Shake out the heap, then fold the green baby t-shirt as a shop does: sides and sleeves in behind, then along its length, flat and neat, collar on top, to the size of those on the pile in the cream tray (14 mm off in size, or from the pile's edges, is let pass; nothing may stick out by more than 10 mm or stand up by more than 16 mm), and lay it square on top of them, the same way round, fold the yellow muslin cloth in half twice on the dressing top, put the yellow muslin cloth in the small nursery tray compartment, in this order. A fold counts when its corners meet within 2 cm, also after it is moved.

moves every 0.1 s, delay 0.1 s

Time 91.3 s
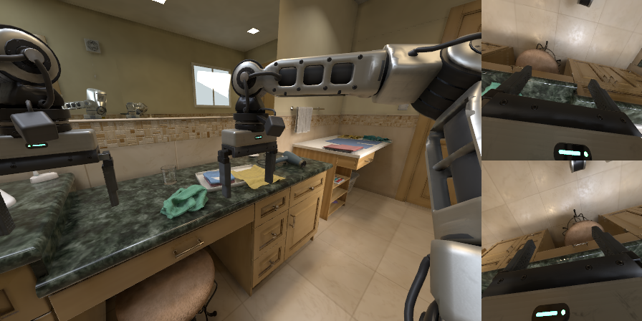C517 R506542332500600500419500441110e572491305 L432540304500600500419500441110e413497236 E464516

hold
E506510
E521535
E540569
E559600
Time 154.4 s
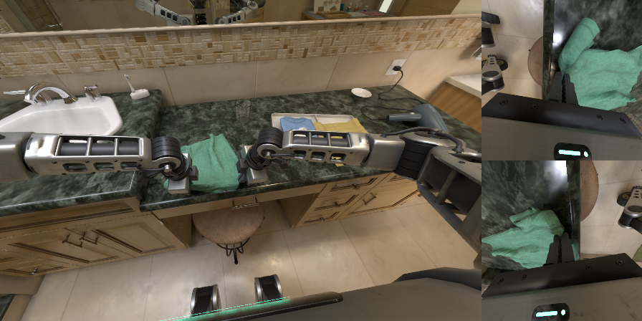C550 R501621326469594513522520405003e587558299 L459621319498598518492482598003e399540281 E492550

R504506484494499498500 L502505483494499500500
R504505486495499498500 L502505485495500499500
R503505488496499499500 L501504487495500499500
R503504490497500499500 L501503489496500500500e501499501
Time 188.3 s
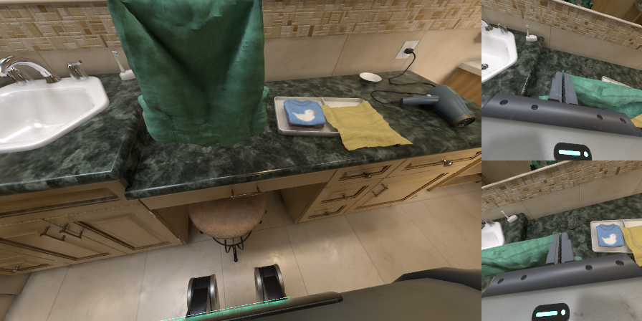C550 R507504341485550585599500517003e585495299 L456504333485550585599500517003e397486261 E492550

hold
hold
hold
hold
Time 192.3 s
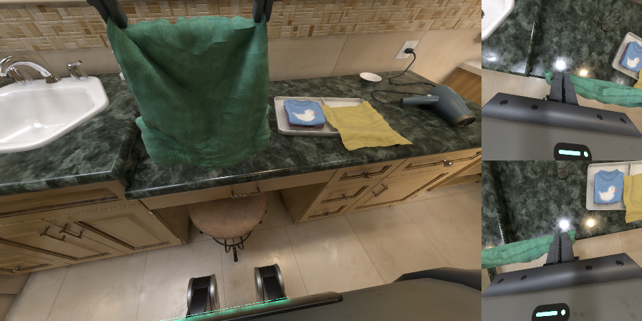C550 R508513332493591541598500517003e578490298 L457513323493591541599500517003e401486267 E492550

hold
hold
hold
hold
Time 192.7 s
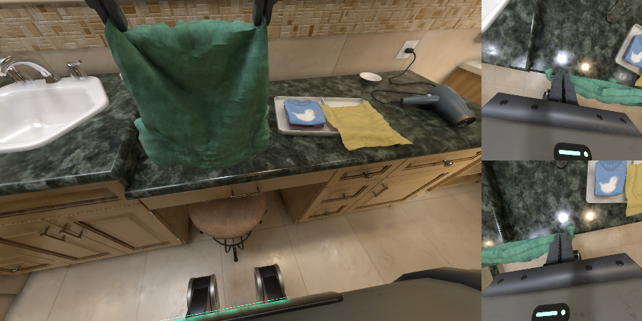C550 R508514331493593537598500517003e578490298 L457514323493593537599501517003e402486268 E492550

hold
hold
hold
hold
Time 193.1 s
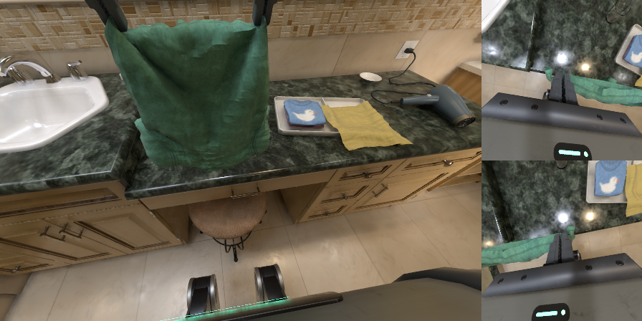C550 R508514331493593537598500517003e578490298 L457514323493593537599501517003e402486268 E492550

hold
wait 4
R504502495501500500500 L503502494
R507503489502500500500 L506503488502500500500e497496494
R509504483503500500500 L509504483503500500500
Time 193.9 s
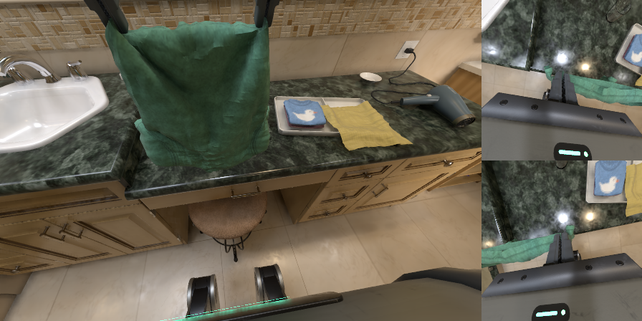C550 R510515329493592538598500518003e580490298 L458515320493592538599500517003e401486266 E492550

R510504481503500500500 L509505481503500501500
R510506481504500500500 L510506481504500501500
R511506482504501501500 L511506482504500501500
R511507486503501501500 L510507486503501501500
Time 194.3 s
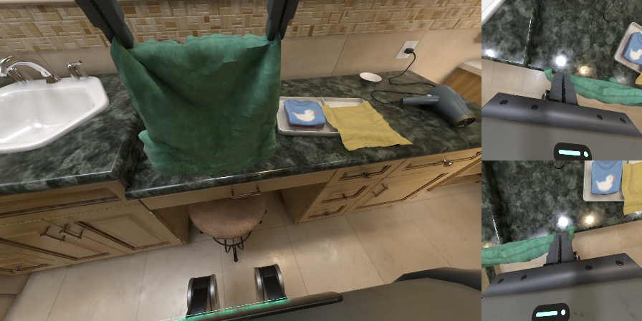C550 R514517321492589544599500517003e587491295 L462517313492590544599500517003e401484264 E492550

R510508491502500500500 L510508490503501500500
R509511495502500500500 L509510495503500500500
R508513498503500500500 L508513498502500501500
R509517500 L509517500502500501500
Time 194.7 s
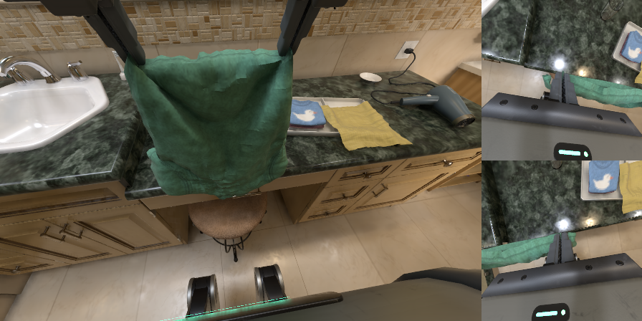C550 R518521319492588548599500517003e592493293 L466521310492588547599500517003e402484265 E492550

R509519501502500500500 L509519501502500500500
R509519501502500501500 L508519501502500500500
R507518500502500501500 L507519500502500500500
R506516500502500500500 L506516500502500501500
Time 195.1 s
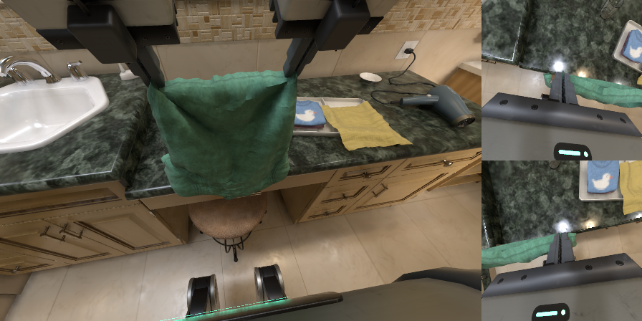C550 R522529319491586550598500517003e597498293 L470530310491586550599500517003e404485268 E492550

R505512501502500500500 L504512501502501501500
R503508504503500500500 L502508504503501500500e502499500
R502505508503500500500 L501505508503500500500e502499500
R500503514503501500500 L500502513503500501500
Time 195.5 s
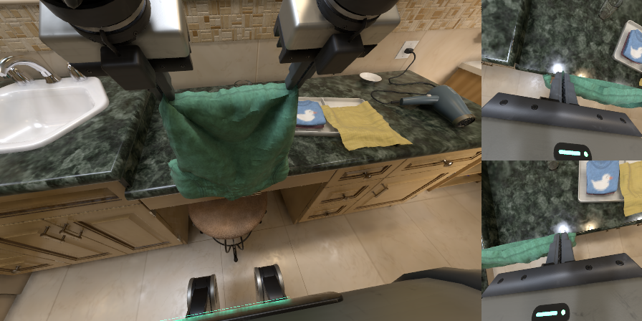C550 R523533320491584554598499518003e599501292 L471533312491584554599500516003e405485269 E492550

R499502519503501501500 L499502518502500501500
R498501523503500501500 L498502523503500500500
R498501525503500500500e499503503 L498501526503500500500
R497502527503500500500e496502504 L497501527503500501500
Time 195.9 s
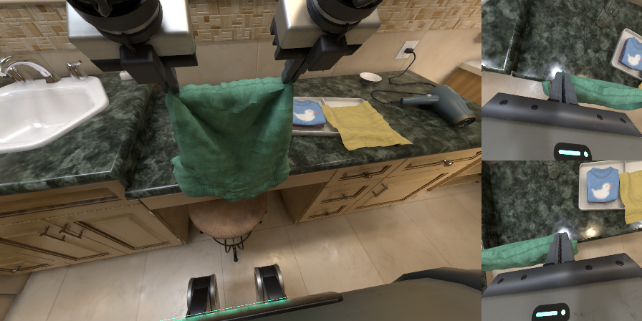C550 R522534330490582557599500517003e599503294 L471534321490582557599500517003e406487272 E492550

R497502528503500500500e497503504 L497502527503500501500
R497502526503500501500 L497502526503500500500
R497502524503500501500 L497503524503500500500
R496503522503500500500 L496503522503500501500
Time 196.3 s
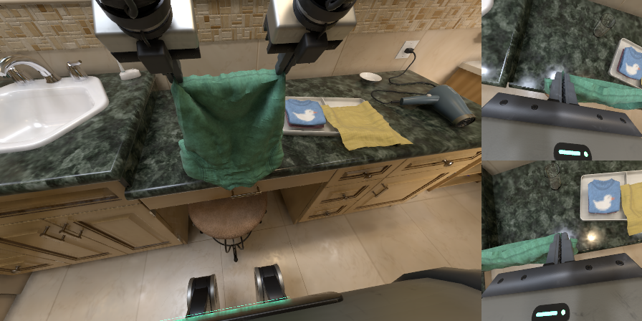C550 R521535341490579560599500517003e597504296 L469535332490579560599500517003e407489275 E492550

R495505520502500500500 L495505521503500501500
R494506520502500501500 L493507520
R493507521503500501500 L492507520502500500500
R491508520 L490507520502500500500
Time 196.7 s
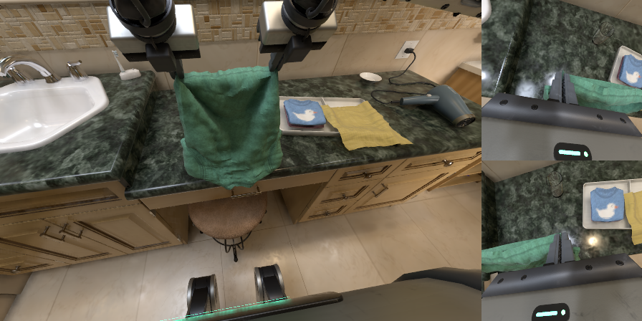C550 R519537350489577563599500517003e594506299 L467538341489577562599500517003e407492277 E492550

R489509518502500500500 L489508519502501500500
R488509517502500500500 L488509518502500501500
R489509516502500500500 L489510516502500501500e497505501
R489509514502500500500 L489510514502500500500e496504500
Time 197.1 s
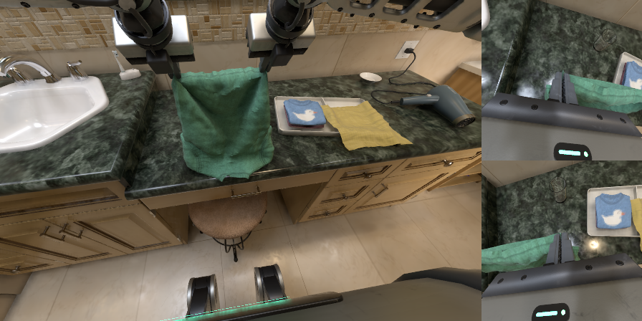C550 R514541358489576565598500517003e589508302 L462542349488576564599501517003e406496278 E492550

R489509512 L489509512502500500500
R488509510502500501500 L488509509
R488510508 L487509508501500500500
R486511507 L485510507502500500500
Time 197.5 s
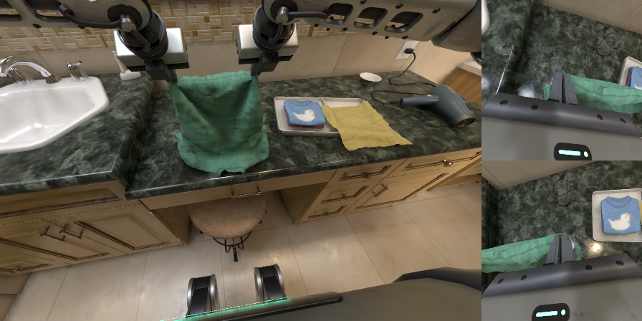C550 R509546362488574566598500517003e584511305 L457546353489574566599500517003e403499278 E492550

R485511507501500500500 L484511507
R484510506 L484511506
R484510504501500500500 L484510505501500501500
R485510504502500500500e485501505 L484510504
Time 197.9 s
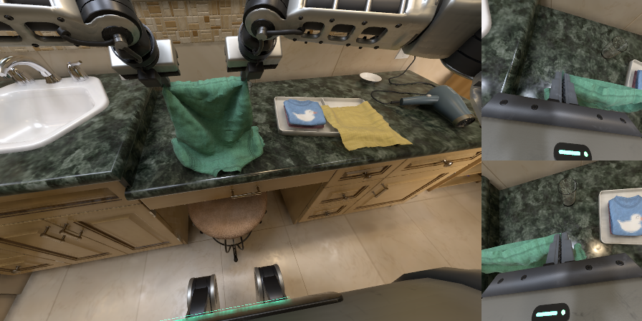C550 R502550365488573567598500517003e578512308 L450550356488573567599500517003e399502276 E492550

R486509504 L486509503
R488507503 L488507503501500500500
R491506502 L491506503
R495504501
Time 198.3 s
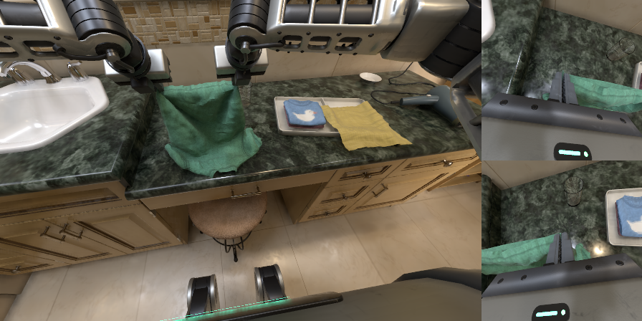C550 R497554366488572568598500517003e573513309 L445554357488572568599500517003e396505275 E492550

L498501500
hold
L500500500
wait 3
R506499500 L505499500
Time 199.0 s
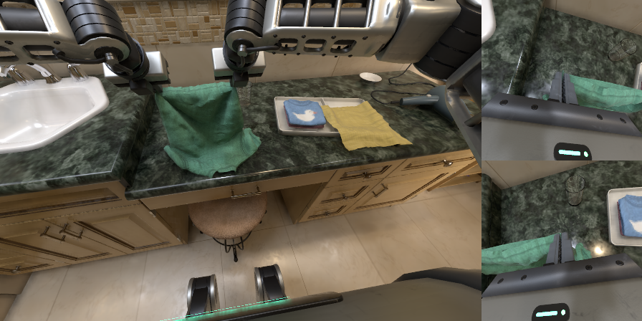C550 R496554366488572568598500517003e572513310 L445554358488572568599500517003e396505274 E492550

R511499500 L510499500500501500500
R515499500500501500500 L515498501
R516498500 L516498501
R519498500500501500500 L518499501
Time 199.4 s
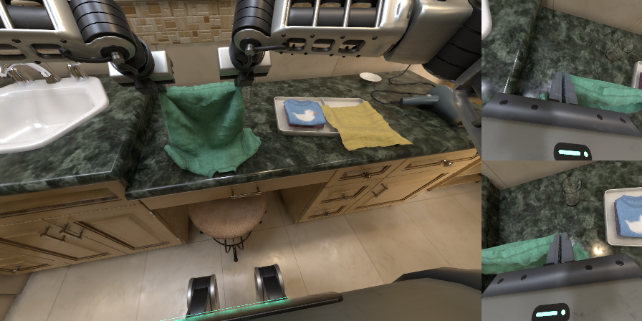C550 R501554366489572568599500517003e577514308 L449554358489572568599500516003e399504277 E492550

R521498500 L520499501500501500500e513495508
R522499500500501500500 L521499501e514494508
R522498500 L522498500
R522498500500501500500 L522498500500501500500
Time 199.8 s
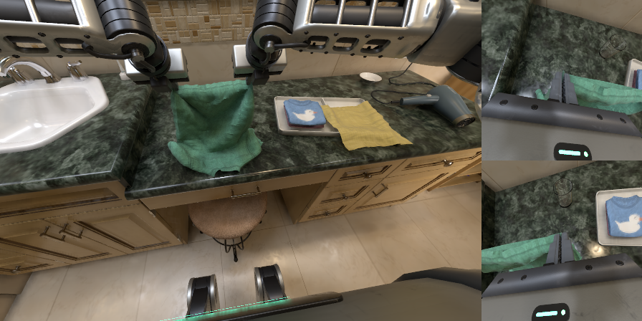C550 R510553366489572568599500516003e585514305 L458553358489572568599500515003e405502281 E492550

R522498500 L522498501
R521498500500501500500 L521498501500501500500
R520498499e515498491 L520498501
R519499499500501499500 L518499501500501500500
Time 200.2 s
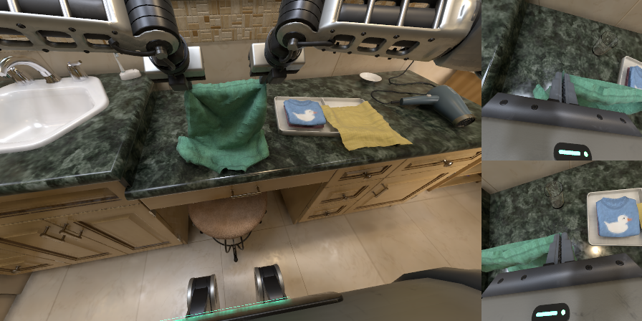C550 R519552366490572569599500515003e593514301 L467552358490572569599500514003e412502285 E492550

R517499500 L516499501
R514499500500501500500 L513499500
R511499500 L511499500
R506499500
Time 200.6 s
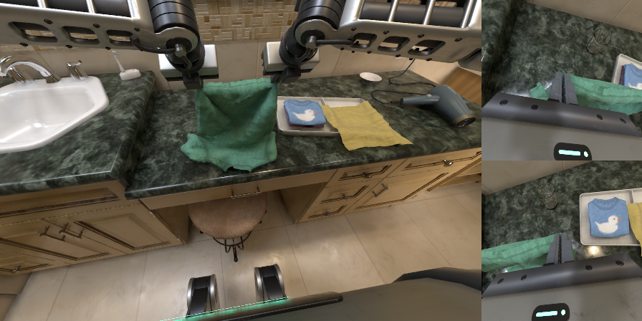C550 R526551366491572569599500514003e597514299 L474552359490572569599500514003e417501287 E492550

hold
R500500500 L500500500
hold
hold
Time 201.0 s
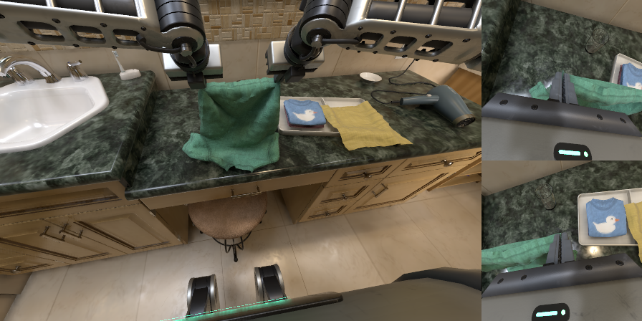C550 R527551366491572569599500514003e598514298 L475551359491572569599500513003e417501287 E492550

hold
hold
R498501502500502500500 L498507505500503500500
R496501503500505500500 L497514511500505500500
R495502504500507500500 L496521516500506500500
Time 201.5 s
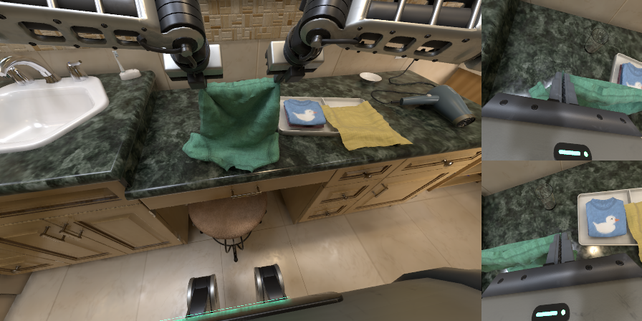C550 R526551366492572569599500512003e596514300 L474553360492572569599500511003e416504288 E492550

R495502505500508500500 L497524518500507500500e498513504
R494502506500508500500 L497526519500508500500e497514503
R493502506500508500500 L497527519500509500500
R492503505500508500500 L495526519500508500500
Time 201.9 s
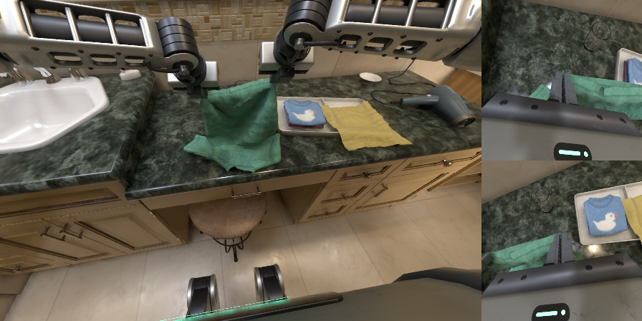C550 R523552368500572569600500501003e590514303 L473564368500572569600500500003e415510289 E492550

R491502505500507500500 L495523518500507500500
R490502505501505500500 L495518515501506500500
R490502504501504500500 L495515511501504500500
R489503503500503499500 L493510508500502500500
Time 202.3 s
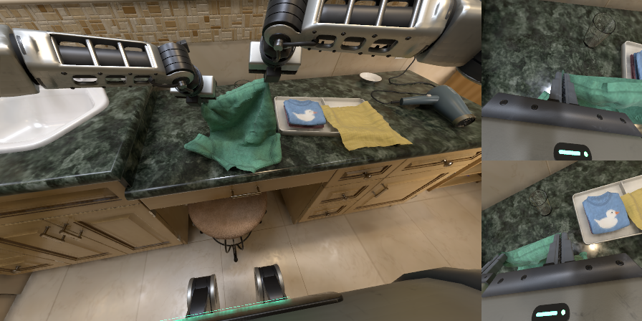C550 R520553371506572569600500491003e583514306 L471573375506572569600500491003e415517291 E492550

R487502502 L491507506500502500500
R484502502500501500500 L487505504
R482502502 L484505503
R480503501501501500500 L481504503
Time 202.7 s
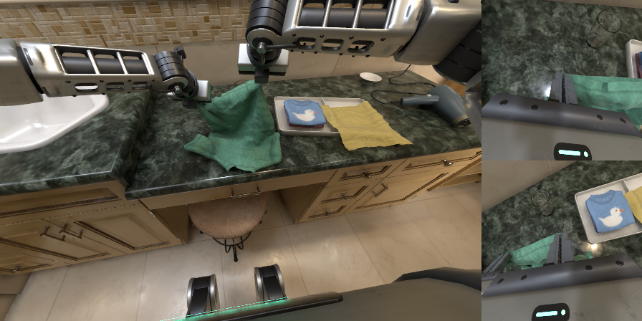C550 R513555372508572569599500489003e576514309 L467576377508572569599500488003e412519290 E492550

R479503501 L479503502501501500500
R478503501e479498504 L477503501e487499493
R477503500 L477503501
R478503500 L478502501
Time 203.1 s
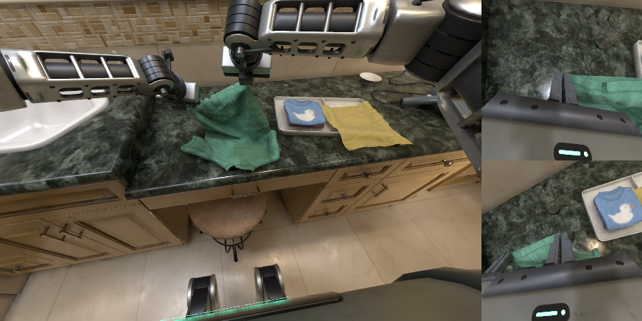C550 R504556372509571569599500488003e567514311 L457577378509571570599500488003e407519287 E492550

R480503500501501500500 L478502501
R481502500 L479503500
R483502500 L481502500501501500500
R486502500 L485502500
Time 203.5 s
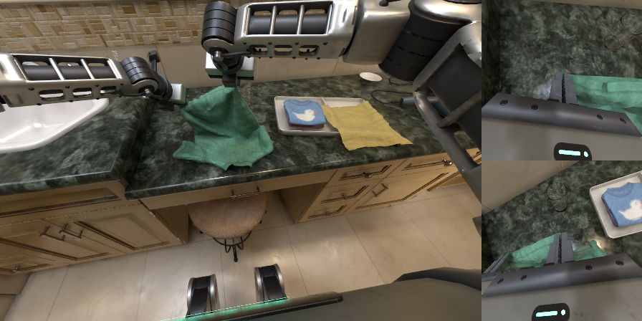C550 R496557372509571570599500487003e558515312 L448578378509571570599500487003e402520284 E492550

R489502500 L488501500
R494501500 L493501500
hold
hold
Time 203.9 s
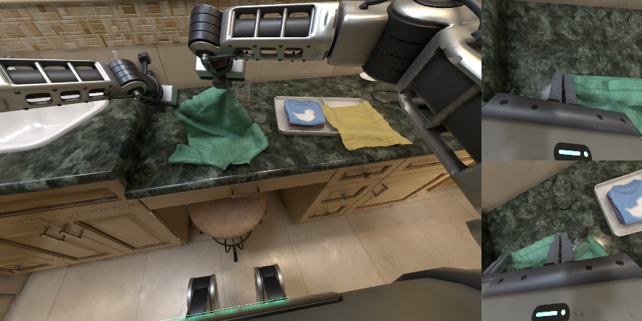C550 R492558372509571570599500487003e556515312 L444579378509571570599500487003e400520282 E492550

hold
hold
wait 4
R502506507500498500500 L500500503500498500500
R504514514500495500500 L500501506500495500500
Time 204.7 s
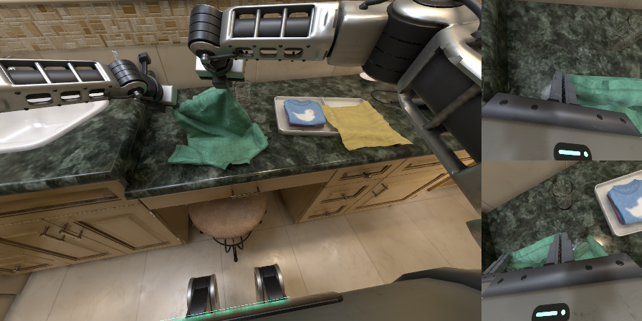C550 R492558373508571570599500489003e556516312 L444579379509571570599500488003e401520283 E492550

R505521519500494500500 L501503508500493500500
R505523521500493500500 L501503508500492500500
R506525523500491500500 L501503509500492500500
R507526525501491500500 L501503510500491501500
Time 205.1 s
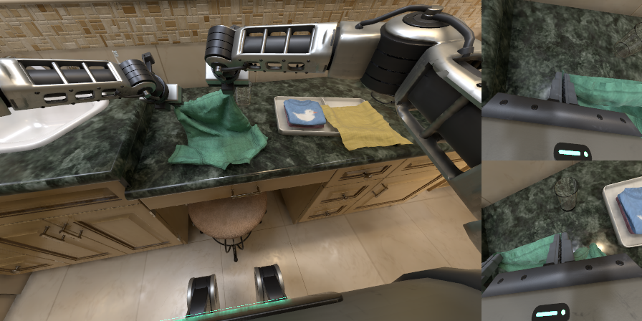C550 R494568382501571570600500499003e559522313 L445580382501571571600500499003e405522286 E492550

R507527525501491500500 L501504510501491501500
R506526523501492500500 L501504509501492500500
R506524520501493500500 L502504508501494500500
R504523517501495500500 L502505508501495500500
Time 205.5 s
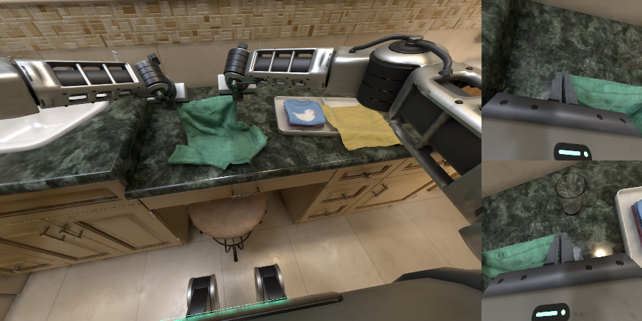C550 R497579392492570571599499511003e560529313 L445582386492570571599500510003e411523289 E492550

R504521514501496501500 L502507507501496500500e512502506
R503520512502497501500 L501510507501497500500
R503519511502498500500e495508499 L502512507501497501500
R502519510501498500500 L502516506501497501500
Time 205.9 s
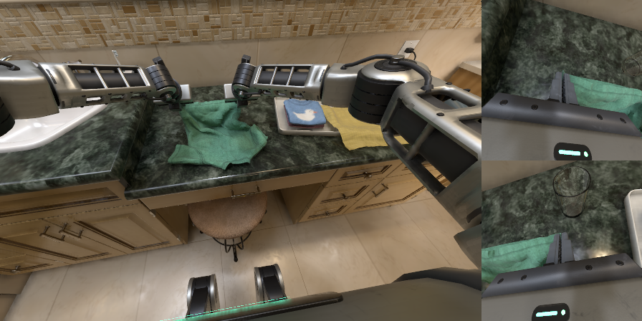C550 R498588398489569572599500516003e558534313 L446586390489569571599500515003e416526292 E492550

R502519510501498500500 L502518506
R503519509 L502520506501499500500
R502517508501498500500 L502520506501498500500
R501516507 L502521505501498500500
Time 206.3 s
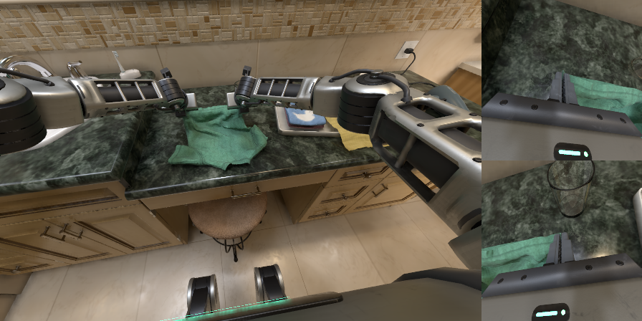C550 R499596402487568572598500519003e555539312 L447594392486568572598500518003e421532294 E492550

R502515507501499500500 L503519505
R501514506501499500500 L502517504501499500500
R502511506 L501514503
R501509504500499500500 L501512502501499500500
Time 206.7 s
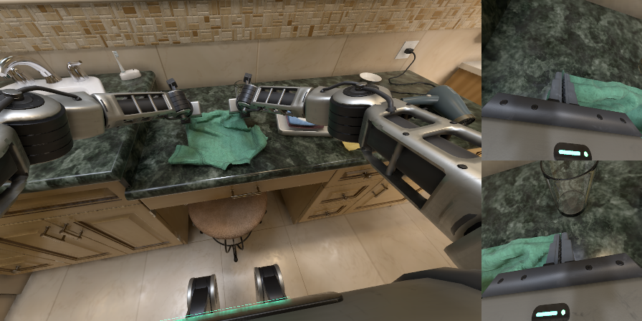C550 R500602404486567573598500520003e551543311 L448602394485567573598500519003e426537295 E492550

R500505502 L501506502
R501502501
hold
hold
R501500500500500500510 L498501499500500500510
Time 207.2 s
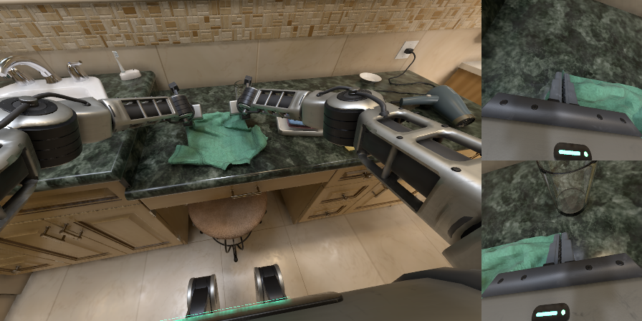C550 R500604405485567573598500521003e550544311 L448603394485567573598500520003e427539295 E492550

R503500501500500500513 L497501499500500500512
R504500501 L496501500
R503501501500500500504 L497501500500500500505
R504501501 L496500499
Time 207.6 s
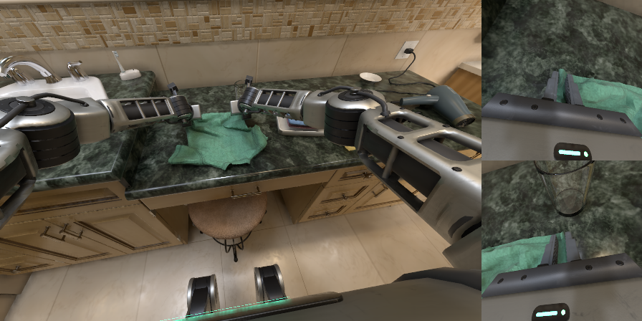C550 R501604405485567573598500520020e551544311 L447604394485567573598500520020e426539294 E492550

R504501501 L496500499
R505500501 L495500499
R505500501 L495501499
R506500501 L493500499
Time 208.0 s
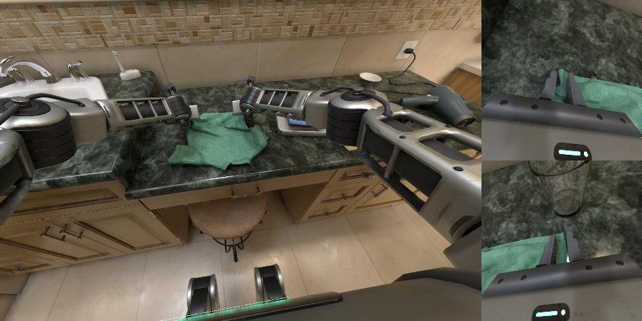C550 R503604406485567573598500521020e553544311 L445604394485567573598500520020e424539294 E492550

R507500501 L493500499
R508500502 L493500499
R508500502 L492500498
R507501502 L491500498
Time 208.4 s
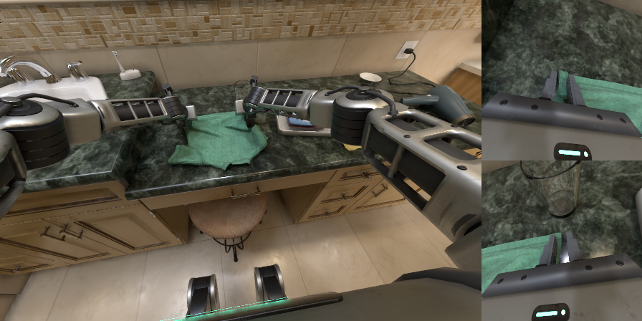C550 R506604406485567573598500521020e555544311 L442604393485567573598500520020e421538293 E492550

R507500502 L492500498
R508500502 L493500499
R508500501500500500503 L493500499500500500503
R506500501 L493500498
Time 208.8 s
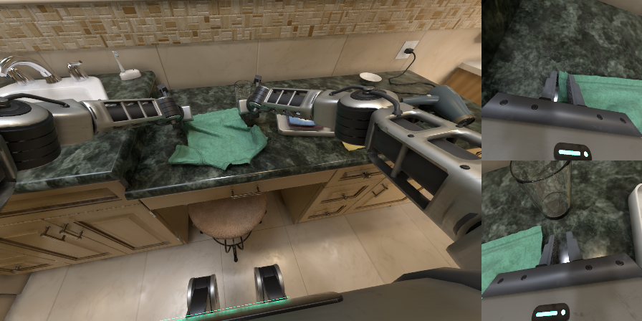C550 R509604407485567573598500520020e557544311 L439604393485567573598500520020e419538292 E492550

R506499501 L494500498
R507498499 L494498496499500500500
R508496496499500500500 L495496494498500500500
R508492493497500500500 L495492490497500500500
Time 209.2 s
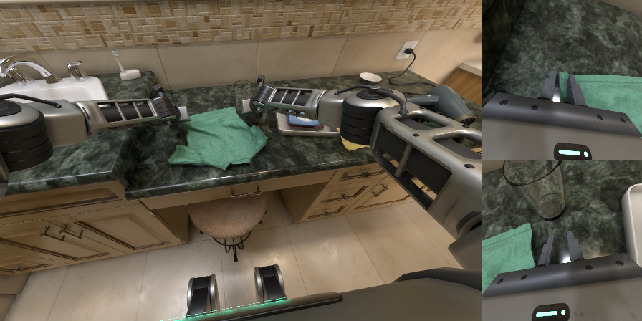C550 R512603407485567572598500521023e561543311 L436603391485567572598500520023e416537291 E492550

R509488490496500499505 L496489486496500499505
R509485485495500499500 L496485483495500499500
R510483482494500499503 L497482481494500499503e484480493
R510480481494500499500 L498480478494500499500
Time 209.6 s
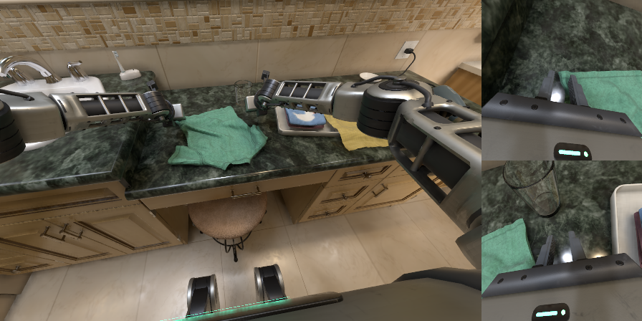C550 R516598402486572568598500521031e570538311 L434598385486572568598500520031e409530288 E492550

R510479480493500498503 L498480476493500499503
R510479478492500498500 L498479476493500498500
R510479478492500499503 L498478476492500498500
R509479479493500499500e517482496 L499479476492500499500
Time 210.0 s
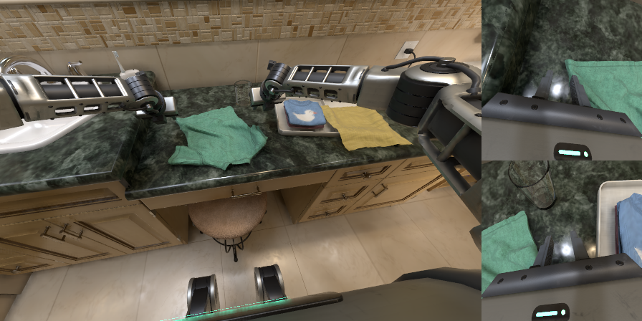C550 R520589393488579560598500520037e579531309 L434589375488578561598500520034e402522284 E492550

R508479480493500498500e514482495 L499480477493500499505e493491495
R508481481494500498500e512485495 L499481479494499498500e491483490
R508483483494500499503 L499483481494500498500e493482491
R506485486495500499500 L500485485495500499500e494489493
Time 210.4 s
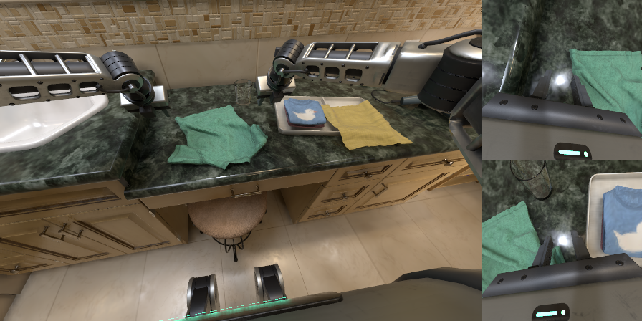C550 R524580384489584553598500521040e584523307 L433580365489584553598500520039e398515279 E492550

R505491489496500499500 L499491488496500500500e495494494
R502494494 L499494494e497495496
R501498498499500500500 Le499499499
hold
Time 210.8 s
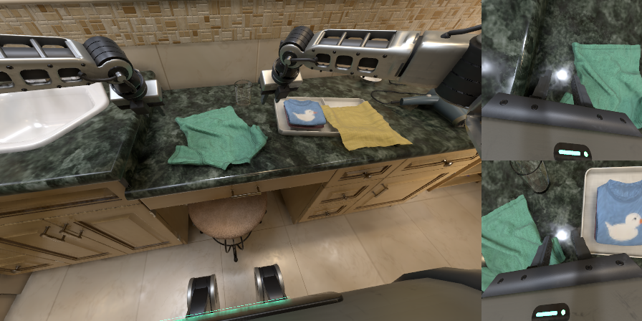C550 R526576380490586549598500521040e586522306 L433576361490586549598501520039e396513278 E492550

hold
hold
hold
R500504499499499499500 L502504497497501500500
R500507497497498499497 L504507493495503500500
